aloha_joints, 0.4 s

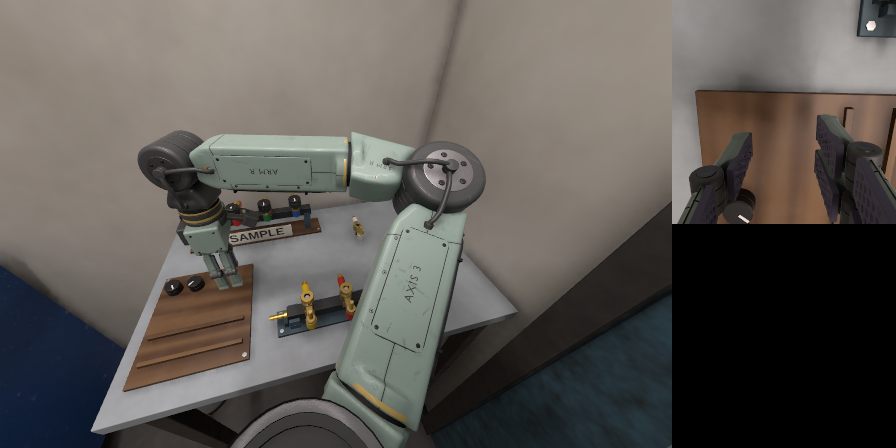R joints 52 115 -74 119 -60 91 163, 594 98 85, -1 0 -100, -100 4 1, 44. Torso joints 586. Base. Camera 237 -25 468, 73 -23 -64, -30 -95 0
[0.905, 2.012, -1.288, 2.079, -1.044, 1.590, 2.850, 0.37, 0.586, 0.000, 0.000, 0.000]

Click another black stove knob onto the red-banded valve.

[0.595, 1.939, -1.383, 1.874, -1.158, 1.626, 2.726, 0.37, 0.585, 0.000, 0.000, 0.000]
